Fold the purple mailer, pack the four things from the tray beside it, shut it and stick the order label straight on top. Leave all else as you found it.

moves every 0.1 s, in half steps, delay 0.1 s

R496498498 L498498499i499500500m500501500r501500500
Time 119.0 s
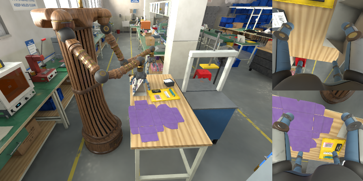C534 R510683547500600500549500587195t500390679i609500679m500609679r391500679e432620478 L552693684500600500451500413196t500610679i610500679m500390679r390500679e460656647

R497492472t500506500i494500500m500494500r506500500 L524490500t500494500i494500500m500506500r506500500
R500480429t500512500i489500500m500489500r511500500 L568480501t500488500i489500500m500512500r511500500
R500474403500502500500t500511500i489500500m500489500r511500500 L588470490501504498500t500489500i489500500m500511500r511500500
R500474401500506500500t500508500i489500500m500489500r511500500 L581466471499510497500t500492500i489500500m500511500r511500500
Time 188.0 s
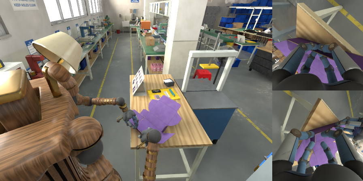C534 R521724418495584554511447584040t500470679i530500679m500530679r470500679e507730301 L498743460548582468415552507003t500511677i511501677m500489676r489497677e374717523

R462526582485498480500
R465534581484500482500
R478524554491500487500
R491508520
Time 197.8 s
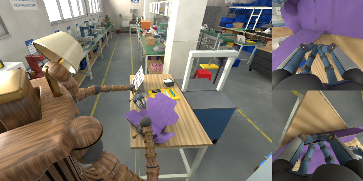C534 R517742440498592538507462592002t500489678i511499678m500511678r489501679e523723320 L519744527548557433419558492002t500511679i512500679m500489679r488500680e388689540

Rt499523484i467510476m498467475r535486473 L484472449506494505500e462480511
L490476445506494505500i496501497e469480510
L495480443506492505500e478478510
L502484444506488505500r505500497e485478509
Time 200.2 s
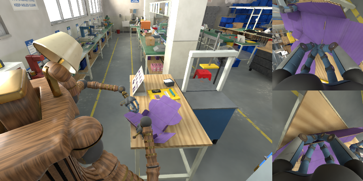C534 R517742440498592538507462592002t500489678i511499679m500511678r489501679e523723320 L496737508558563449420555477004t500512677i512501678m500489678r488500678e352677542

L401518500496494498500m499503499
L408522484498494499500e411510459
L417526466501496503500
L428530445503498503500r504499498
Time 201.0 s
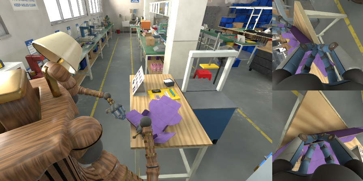C534 R517742440498592538507462592002t500489678i511499679m500511678r489501679e523723320 L466749490560565453420554472004t500512677i512501678m500489678r488500678e323678529

Ri467513474m497468475 L522512446
L524506467
hold
hold
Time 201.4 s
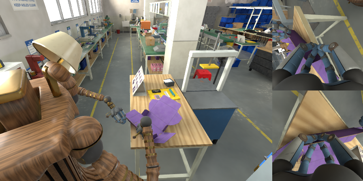C534 R517742440498592538507462592002t500489678i511499679m500511678r489501679e523723320 L469751483560566454420554473004t500512677i512501678m500489678r488500678e327679531

hold
hold
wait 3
L500498500
hold
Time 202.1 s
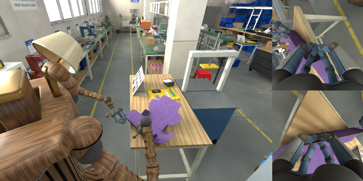C534 R517742440498592538507462592002t500489678i511499679m500511678r489501679e523723320 L469751483560566454420554473004t500512677i512501678m500489678r488500678e327679531

hold
hold
L512490517500504500500i496501498
Rt499524483i467514474 L525482536500508500500
L534478542500510500500
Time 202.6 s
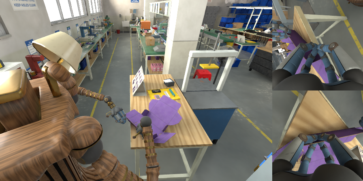C534 R517742440498592538507462592002t500489678i511499679m500511678r489501679e523723320 L471750486559565452419554475003t500512677i512501678m500489678r488500678e330678532

L538478537502512501500
L544476529502512501500e559494529
L551478519500512500500e565490532
L555480510500512500500e568494529
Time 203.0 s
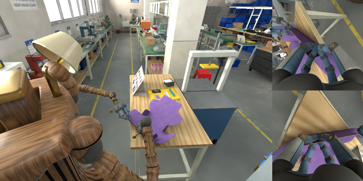C534 R517742441498592538507462592002t500489678i511500679m499511678r489501679e523723320 L479745493554566447417553482003t500512678i512501678m500490678r488500678e342677538

L555480505502512501500e568498525
L553482496502512501500
L555484486502512501500
L553488476504518502500
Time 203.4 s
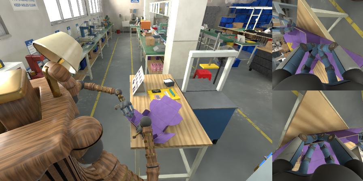C534 R517742441498592538507462592002t500489678i511500679m499511678r489501679e523723320 L491741494548567443415553490003t500512678i512501678m500490678r488500678e357677543

R499506497 L550492468505524503500
L545494459507526503500e594486517
L537498453507528503500e593484512
L528502449507528503500e587486507
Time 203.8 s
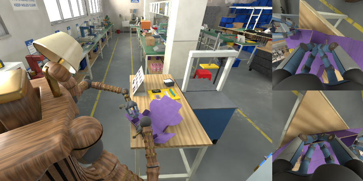C534 R517742441498592538507462592002t500489678i511500679m499511678r489501679e523723320 L501740486535570438414551508003t500512678i512502678m500490678r488500678e376674546

L519508445507528503500
L506512443507524503500
L498510453504514502500i497500498
L498496499500498500500
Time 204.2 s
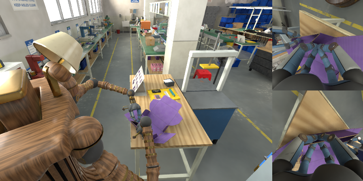C534 R517742441498592539507462592002t500489678i511500679m499511678r489501679e523723320 L503742475521574436416548527003t500512678i512502678m500489678r488500678e389673546

L502482547496482498500e466500502
L498478572494472495500e440504501
L488482574490470493500e425514496
Rt499523484i467515474 L477488569488468492500e415522489
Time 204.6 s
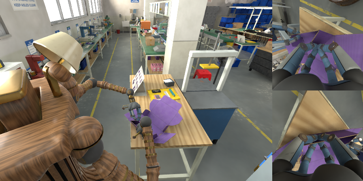C534 R517742441498592539507462592002t500489678i511500679m499511678r489501679e523724320 L504739485532571437415550513003t500512678i512501678m500489678r488500678e377674546

L470492565488466492500e406526483
L466494564488466492500e407530477
L471494564488468492500e420532474
L494482557479480493500r503499498e461544475
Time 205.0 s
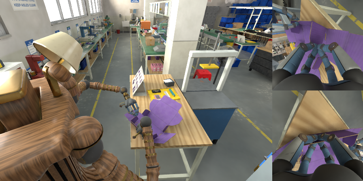C534 R517742441498592539507462592002t500489678i511500679m499511678r489501679e523723320 L498737500551563441417555487003t500512678i512501678m500489678r488500678e357680542

L517472545469492495500e508554482
L531468543465498495500e535554485
L533470544464500492500e543550487
L530470545464500492500e545542488
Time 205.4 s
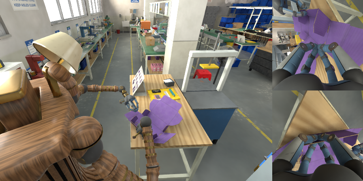C534 R517742441498592539507462592002t500489678i511500679m499511678r489501679e523723320 L502731511557546432421553469003t500512677i512501678m500489678r487500678e361691538

L527472546464498492500e552540489
L527476546464498492500
L528478548464498492500
L529480551465498495500
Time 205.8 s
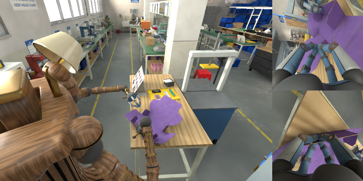C534 R517742441498592538507462592002t500489678i511500679m499511678r489501679e523723320 L508725522559523423424546455003t500512677i512501678m500489678r487500678e372698535

L527484547468498494500e568538481
L516490527480498495500e546532482
L505496504492498498500
Li496501498
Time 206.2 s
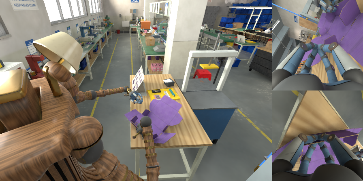C534 R517742441498592538507462592002t500489678i511500679m499511678r489501679e523723320 L513722530561506421425539446003t500512677i512501678m500489678r487500678e381704533

L500498496
hold
hold
hold
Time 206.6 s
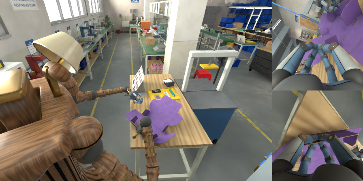C534 R517742441498592539507462592002t500489678i511500679m499511678r489501679e523723320 L513721530561506421426539446003t500512677i512501678m500489678r487500678e381704532

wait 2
Rt499523484i467516474
Rt499523484
Rt499523484
Rt499523484
Rt499523484
Rt499523484
Rt499523484
Rt499523484
Rt499523484
Rt499523484
Rt499523484
Rt499523484
Rt499523484
Rt499523484m498467475
Rt499523484 Li498501499m499501499r502499499
Rt499523484 Lt500518507i520501507m499479507r481499507
Rt499523484 Lt500564510i564501509m499434510r434499510
Rt499523484 Lt500603494i598500498m500400498r402500498
Rt499523484 Lt500596477i599499480m500400480r401500480
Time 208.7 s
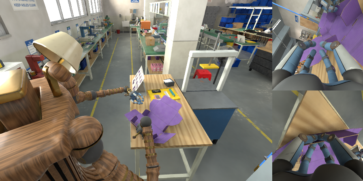C534 R517742441498592539507462592002t500489678i511500679m499511678r489501679e523723320 L513721530561506421426539446088t500556688i552502688m499448689r447499689e381704532

Rt499523484 Lt500560472m501436477r437500477
Rt499523484 Lt500523485i529499484m501471484r471500484
Ri467517474m498468475r534482472 Lt500508493i514499489m500486489r486500489
Rm499468475r534481472 Lt500509493
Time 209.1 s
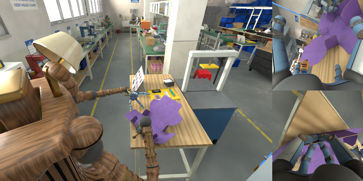C534 R517742441498592539507462592002t500489678i511500679m499511678r489501679e523723320 L513721530561506421426539446196t500629666i632501667m500368667r367500667e381704532

R501506498497500503500 L503498493m500495496
R507506503491500509500r534482472 L524496467t500503497e520522485
R516504512488502516500 L552492436t500500499r500500499e533530480
R521504516485502519500t499523484m498467475r535482473 L565492420500502500500t500499500m500501500e538522484
